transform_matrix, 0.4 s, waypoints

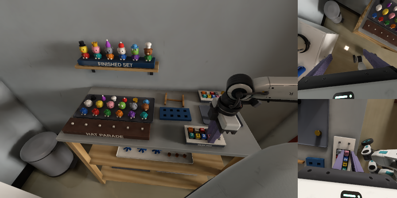R 272 -406 40, -1 0 -100, -83 56 1, 26. L 507 303 312, 0 0 -100, 0 -100 0, 128. Base. Head -29 42. Camera 142 -40 515, 65 -36 -67, -48 -88 0
right matrix: -0.562 -0.827 -0.008 0.272 -0.827 0.562 -0.002 -0.406 0.006 0.006 -1.000 0.040; gripper: 0.026
left matrix: 1.000 0.001 0.001 0.507 0.001 -1.000 -0.001 0.303 0.001 0.001 -1.000 0.312; gripper: 0.128
base: 0.000 0.000 0.000
head: -0.500 0.736

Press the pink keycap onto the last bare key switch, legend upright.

right matrix: -0.562 -0.827 -0.004 0.275 -0.827 0.562 -0.002 -0.407 0.004 0.002 -1.000 0.040; gripper: 0.020
left matrix: 1.000 0.001 0.000 0.508 0.001 -1.000 0.000 0.302 0.000 0.000 -1.000 0.311
